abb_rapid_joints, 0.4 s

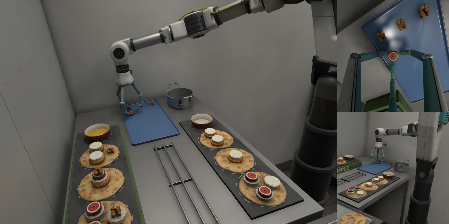R joints 59 49 -57 39 -110 79 47, 610 -537 24, 0 0 -100, -48 88 0, 48, tips 0 -30 199, 26 15 199, -26 15 199. Torso joints 530. Base. Camera 757 447 499, -30 -84 -45, -93 37 -7
MoveAbsJ [58.8,49.1,-56.8,38.5,-109.6,79.5,46.9], vmax, fine, tool0;
g_MoveTo 48.0;
Set_thumb [0.0,-30.5,199.2];
Set_index [26.2,14.9,199.4];
Set_middle [-26.3,15.5,199.2];
Set_torso [530.3];
Set_base [0.0,0.0,0.0];

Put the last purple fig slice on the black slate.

MoveAbsJ [58.3,48.7,-56.8,37.7,-109.6,78.6,46.5], vmax, fine, tool0;
g_MoveTo 47.8;
Set_index [26.9,14.3,199.3];
Set_middle [-26.1,15.2,199.1];
Set_base [0.0,-0.1,0.0];
